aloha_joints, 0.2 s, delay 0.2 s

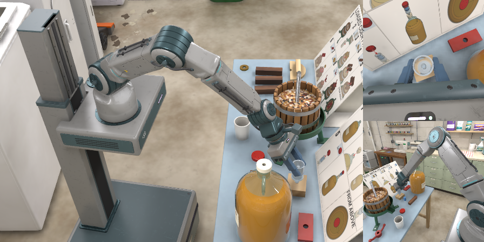R joints 30 50 28 101 76 -21 96, 701 -119 101, 56 -16 -82, -27 -96 0, 37. Torso joints 509. Camera 724 -1228 1296, -25 70 -66, 96 25 -9
[0.517, 0.871, 0.490, 1.760, 1.332, -0.360, 1.670, 0.34, 0.509]

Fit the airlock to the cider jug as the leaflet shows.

[0.586, 0.709, 0.548, 1.817, 1.646, -0.367, 1.394, 0.24, 0.509]
